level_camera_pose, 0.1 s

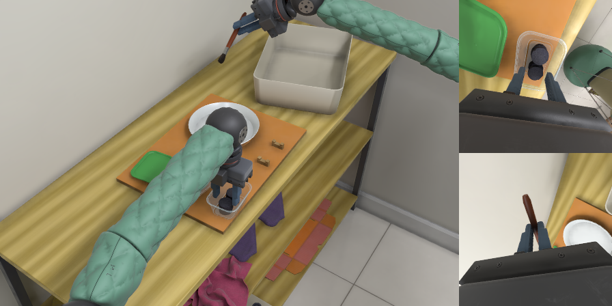R 28 713 1287, -82 53 23, 55 84 2, 11. L -8 908 844, -1 100 0, 88 1 -48, 42. Camera 972, 0 67 74, 100 0 0
R507678572418553523555584502011 L498727461499600500588501452042

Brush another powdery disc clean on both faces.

R507678572418553523554584502000 L497719466499600500588501452042
